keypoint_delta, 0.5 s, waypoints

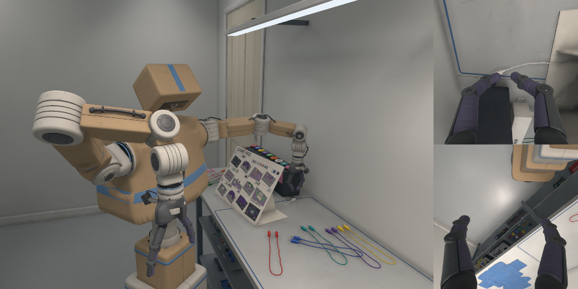R -106 429 617, 0 100 0, 54 0 84, 126, tips 0 -74 146, 0 74 147. L 409 610 1430, -1 100 2, -91 0 -41, 17, tips 0 17 146, 0 -17 146. Base. Camera 699, 0 25 97, 100 0 0

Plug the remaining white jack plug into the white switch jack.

R500500500i500500500 L503503527501500530509500465t500500500i500500500 B500500500
